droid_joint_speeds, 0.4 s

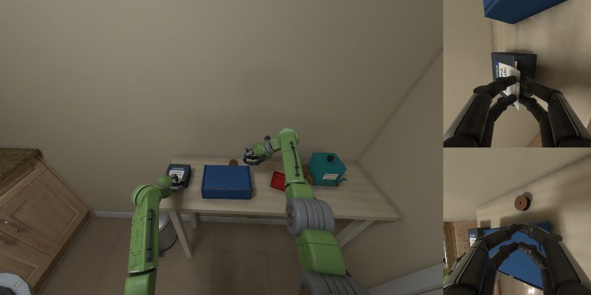R joints 4 30 49 25 65 -101 132, 726 -106 154, 33 53 -78, -10 -80 -59, 0, tips 19 -5 147, 18 8 146, -18 7 146, -18 -5 147. L joints 12 -19 45 86 32 -76 8, 616 266 87, 77 -2 -64, -64 1 -77, 0, tips 19 8 147, 18 -8 148, -18 -8 148, -18 8 147. Torso joints 751. Base. Camera 120 3 728, 77 3 -64, 4 -100 0

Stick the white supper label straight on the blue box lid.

[0.00, 0.00, 0.02, 0.00, 0.01, -0.02, 0.02, 1.00, 0.000, -0.003, 0.003, 0.000, 0.007, 0.005, 0.000, 0.007, 0.005, 0.000, -0.005, 0.003, 0.01, -0.02, 0.16, 0.11, 0.10, -0.31, 0.15, 1.00, 0.000, -0.032, -0.021, 0.000, 0.062, -0.035, 0.000, 0.049, -0.036, 0.000, -0.051, -0.033, -0.008, 0.000, 0.000, 0.000]
